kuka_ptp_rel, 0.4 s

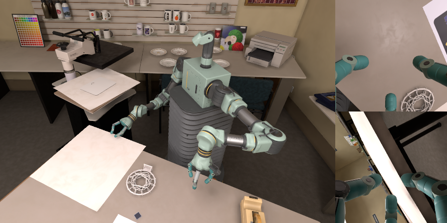R joints 13 19 -24 98 27 -37 -110, 607 -129 17, 86 37 -34, -50 68 -54, 31, tips 0 -23 146, 21 12 146, -19 11 147. L joints 98 94 -92 123 113 -109 -76, 354 515 199, 20 17 -96, 74 62 26, 70, tips 0 43 147, 38 -22 147, -37 -22 147. Torso joints 325. Base. Camera 738 978 1054, -34 -71 -61, -91 42 2

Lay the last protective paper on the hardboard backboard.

R: PTP_REL {A1 0.02, A2 -0.01, A3 -0.01, A4 0.10, A5 -0.02, A6 -0.13, A7 0.10}
R: GRIP(17.9)
R: SET_thumb({thumb_x 0.0, thumb_y 5.8, thumb_z -0.3})
R: SET_index({index_x -4.4, index_y -2.5, index_z -0.3})
R: SET_middle({middle_x 4.4, middle_y -2.4, middle_z -0.1})
L: GRIP(70.0)
